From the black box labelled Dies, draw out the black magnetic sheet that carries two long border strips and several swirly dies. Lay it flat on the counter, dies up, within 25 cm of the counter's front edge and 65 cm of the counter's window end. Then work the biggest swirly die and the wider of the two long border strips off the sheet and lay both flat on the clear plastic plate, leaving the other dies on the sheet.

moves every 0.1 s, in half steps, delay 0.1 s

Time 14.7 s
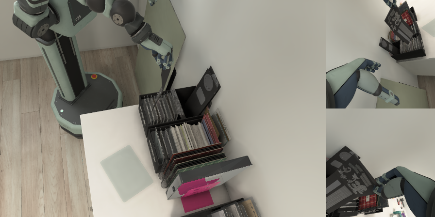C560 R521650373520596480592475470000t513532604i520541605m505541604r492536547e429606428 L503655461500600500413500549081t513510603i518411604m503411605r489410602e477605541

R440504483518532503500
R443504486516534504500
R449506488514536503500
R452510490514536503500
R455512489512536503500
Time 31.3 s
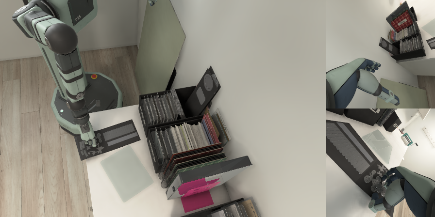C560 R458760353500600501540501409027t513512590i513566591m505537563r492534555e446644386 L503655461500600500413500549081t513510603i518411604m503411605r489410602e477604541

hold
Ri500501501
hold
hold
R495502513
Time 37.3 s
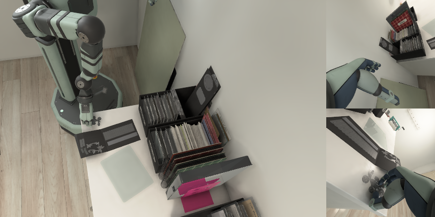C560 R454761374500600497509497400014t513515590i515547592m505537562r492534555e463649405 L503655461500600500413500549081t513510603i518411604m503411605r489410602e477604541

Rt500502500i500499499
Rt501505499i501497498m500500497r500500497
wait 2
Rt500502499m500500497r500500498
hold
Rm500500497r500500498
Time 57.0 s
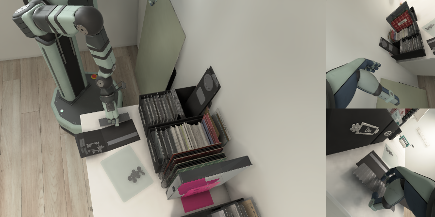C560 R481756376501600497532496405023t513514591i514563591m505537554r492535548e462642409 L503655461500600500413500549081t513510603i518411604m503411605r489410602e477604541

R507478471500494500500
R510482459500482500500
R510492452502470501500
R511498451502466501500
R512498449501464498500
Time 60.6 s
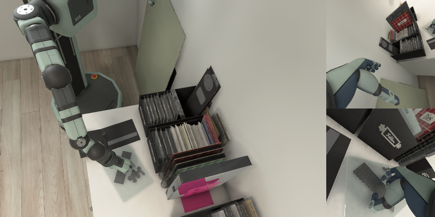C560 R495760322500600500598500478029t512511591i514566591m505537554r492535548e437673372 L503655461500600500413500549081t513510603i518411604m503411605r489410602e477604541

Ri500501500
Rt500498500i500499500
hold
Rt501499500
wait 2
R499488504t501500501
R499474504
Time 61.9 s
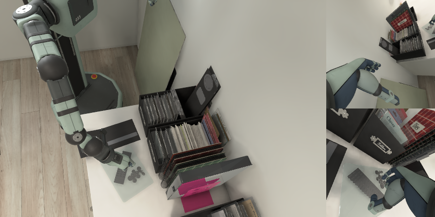C560 R493747323500600500598500478031t513509591i513569591m505537559r492534552e436659373 L503655461500600500413500549081t513510603i518411604m503411605r489410602e477604541

R436430526m500500502r500500502
R437434524
R444440523
R456454519
R469468513
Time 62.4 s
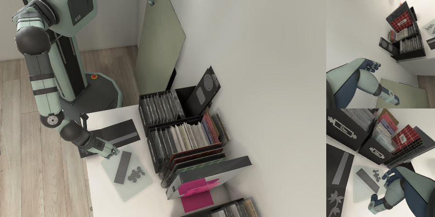C560 R476728329500600499597499478030t513510591i513569591m505536562r492534555e427635379 L503655461500600500413500549081t513510603i518411604m503411605r489410602e477604541

R484482507
hold
hold
hold
R499498504
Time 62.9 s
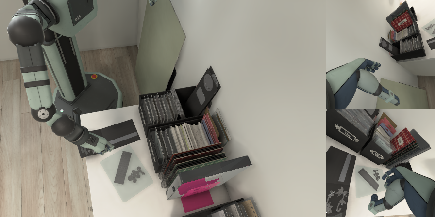C560 R473725330500600500598500478030t513510591i513569591m505536562r492534555e425633380 L503655461500600500413500549081t513510603i518411604m503411605r489410602e477604541

hold
hold
hold
hold
hold
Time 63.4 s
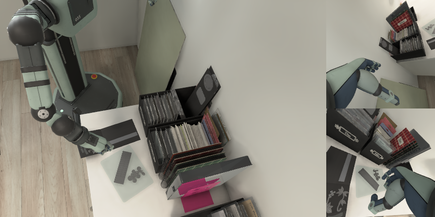C560 R473725330500600500598500478030t513510591i513569591m505536562r492534555e425633380 L503655461500600500413500549081t513510603i518411604m503411605r489410602e477604541

hold
hold
hold
hold
hold
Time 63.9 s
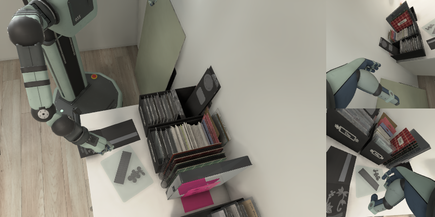C560 R473725330500600500598500478030t513510591i513569591m505536562r492534555e425633380 L503655461500600500413500549081t513510603i518411604m503411605r489410602e477604541

done
